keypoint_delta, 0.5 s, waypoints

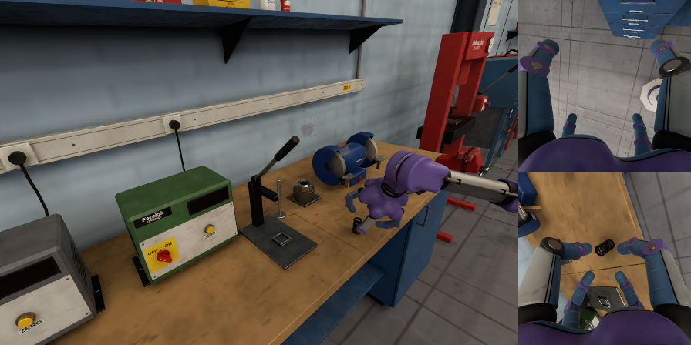R 320 489 664, -8 85 52, -61 38 -70, 69, tips 0 -45 179, 44 0 179, 0 44 179, -44 0 179. L -79 210 -235, -41 91 6, 1 -6 100, 195, tips 0 110 179, 110 0 179, 0 -110 179, -110 0 179. Camera 589, -3 41 91, 100 8 0

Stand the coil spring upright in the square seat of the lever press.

R496557516491504492507495510t500509500i489500500m500490500r511500500 L500500500
